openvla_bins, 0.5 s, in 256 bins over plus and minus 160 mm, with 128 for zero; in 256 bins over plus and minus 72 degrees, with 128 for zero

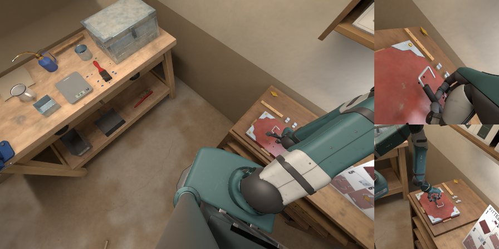R 525 82 855, 7 44 90, 71 -65 27, 2, tips 17 34 107, 19 56 108, 6 45 64. Camera 907, 0 -36 -93

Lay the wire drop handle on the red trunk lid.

128 134 139 128 128 128 0 128 128 128 128 128 128 128 128 128
